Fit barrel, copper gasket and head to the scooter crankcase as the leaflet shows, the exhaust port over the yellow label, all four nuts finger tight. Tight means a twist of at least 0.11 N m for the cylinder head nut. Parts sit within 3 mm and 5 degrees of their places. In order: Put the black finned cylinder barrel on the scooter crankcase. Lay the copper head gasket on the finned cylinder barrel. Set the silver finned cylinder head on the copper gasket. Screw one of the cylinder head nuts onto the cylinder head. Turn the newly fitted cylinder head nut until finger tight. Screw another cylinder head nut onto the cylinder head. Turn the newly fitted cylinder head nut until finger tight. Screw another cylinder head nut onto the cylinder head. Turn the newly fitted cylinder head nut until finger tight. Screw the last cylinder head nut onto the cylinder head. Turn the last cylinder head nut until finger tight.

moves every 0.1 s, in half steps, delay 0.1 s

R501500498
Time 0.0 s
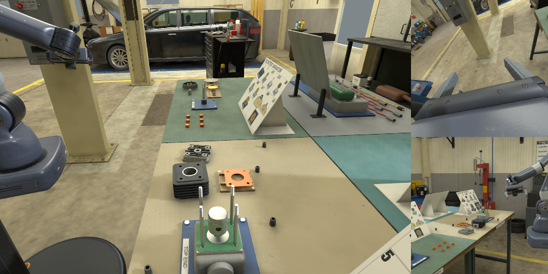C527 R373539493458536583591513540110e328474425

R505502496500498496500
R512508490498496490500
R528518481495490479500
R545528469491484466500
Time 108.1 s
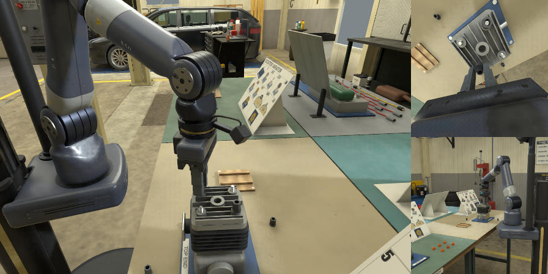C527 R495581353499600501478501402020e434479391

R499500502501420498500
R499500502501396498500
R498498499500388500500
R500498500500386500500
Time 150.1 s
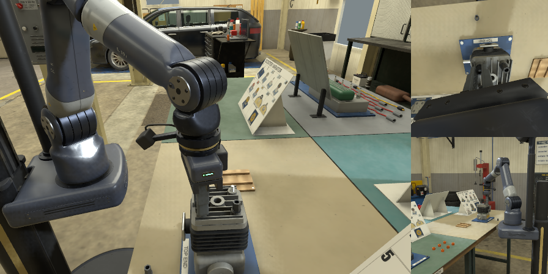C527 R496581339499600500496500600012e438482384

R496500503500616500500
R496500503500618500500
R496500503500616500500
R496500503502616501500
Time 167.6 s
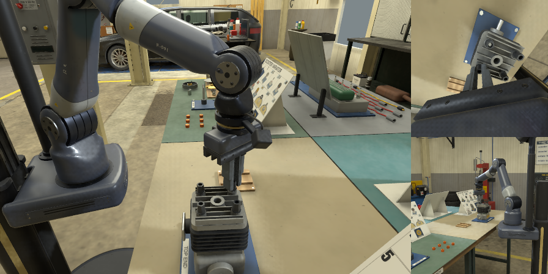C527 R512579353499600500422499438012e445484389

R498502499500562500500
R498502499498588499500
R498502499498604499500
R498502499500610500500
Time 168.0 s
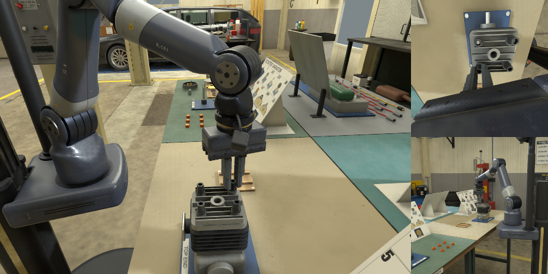C527 R512579353499600500400499491012e445484389

R497502501499614502500
R497502501499614502500
R497502501500614500500
R497502501500614500500
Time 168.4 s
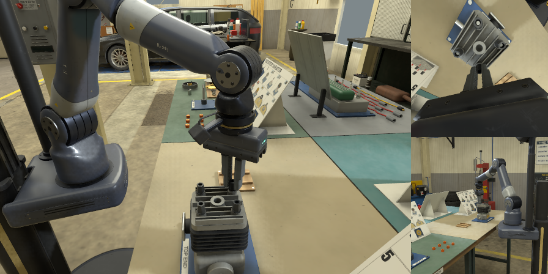C527 R512580353499600500436499577012e445484389

R497502501499614502500
R497502501499614502500
R497502501500614500500
R497502501500614500500
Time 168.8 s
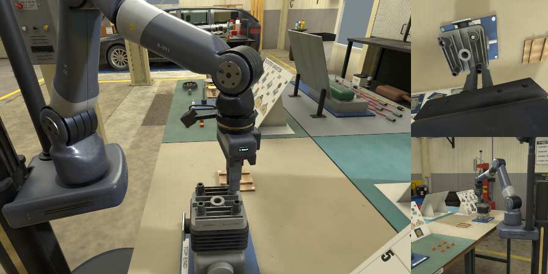C527 R512580353499600500516500599012e445485389

R497502501500614500500
R497502501500614500500
R497502501500614500500
R496502503500614500500
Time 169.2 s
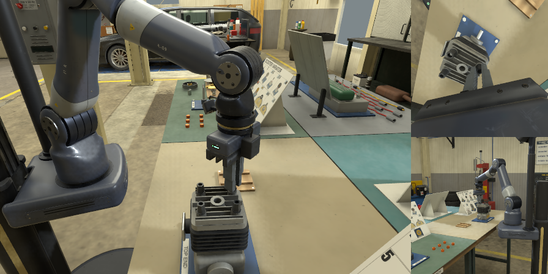C527 R512580353499600501580500560012e445485389

R496502503500614500500
R496502503499616502500
R496502503499616502500
R496502503500614500500
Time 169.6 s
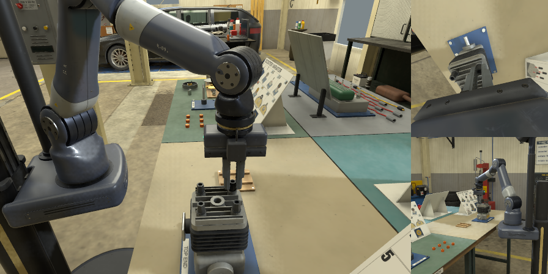C527 R512580353499600501598501479012e445484389

R498502504500614500500
R499502502500614500500
R499502502500614500500
R499502502500614500500
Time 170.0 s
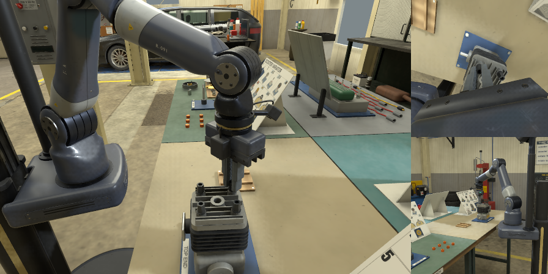C527 R512580353499600501538501408012e445484389

R499502502500610500500
R499502502499584502500
R499502502499556502510
R499502502500528500508
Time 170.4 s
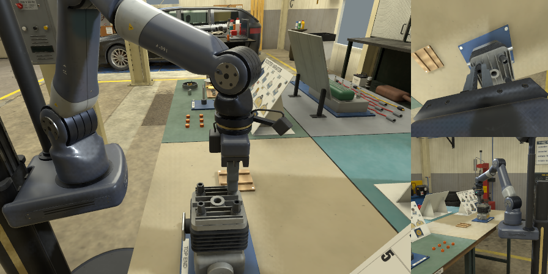C527 R512580353499600501487500401015e445484389

R500502500500506500500
R500498500500480500500
R500498500500452500500
R497498501500420500500
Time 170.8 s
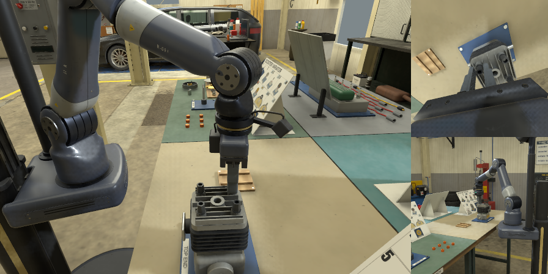C527 R512580353499600501501501400020e445485389

R497500501500396500500
R500500500501388498500
R500498500503386499500
R498498499502386501500
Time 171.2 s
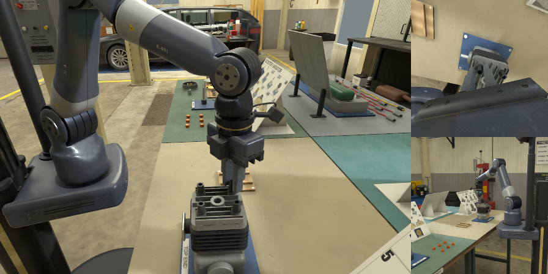C527 R512580353499600501581501441020e445485389

R498500499500386500500
R499500502500384500500
R499498502500384500500
R497498501500384500500
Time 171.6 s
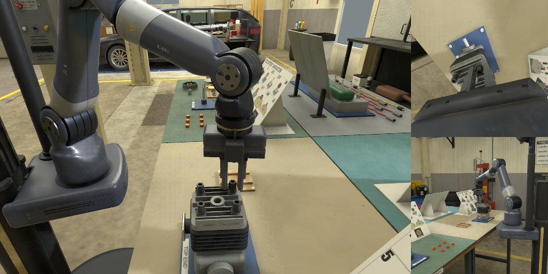C527 R512580353499600500597501524020e445485389

R498500499502384501500
R500500500502388501500
R500500500500384500500
R497498501500386500500
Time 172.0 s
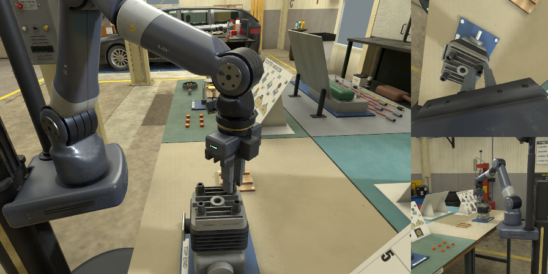C527 R512580353498600500544501590020e445485389

R497498501502384501500
R498500499502384501500
R498500499501386498500
R499500502501384498500
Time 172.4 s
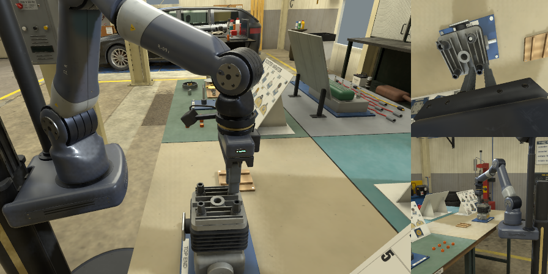C527 R512580353499600500459499591020e445485389

R499498502500384500500
R500498500500386500500
R500498500500384500500
R498500499500388500500
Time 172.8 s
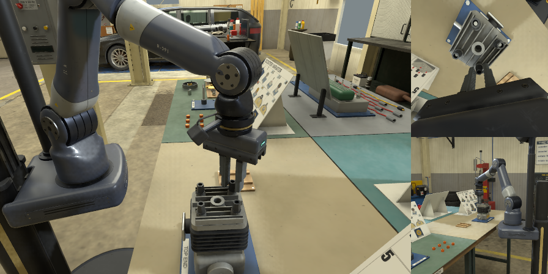C527 R512580353499600500404499527020e445484389

R498500499500392500500
R498498499500410500500
R500498500500434500489
R499500502500464500500
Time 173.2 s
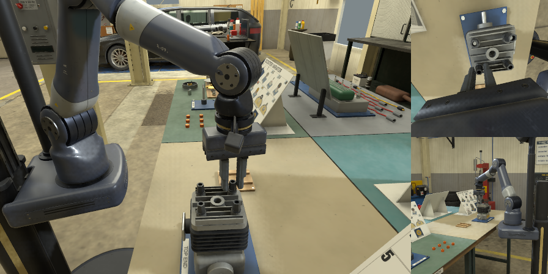C527 R512580353499600500404499471017e445484389

R499500502500486500500
hold
hold
R497500501500500500496
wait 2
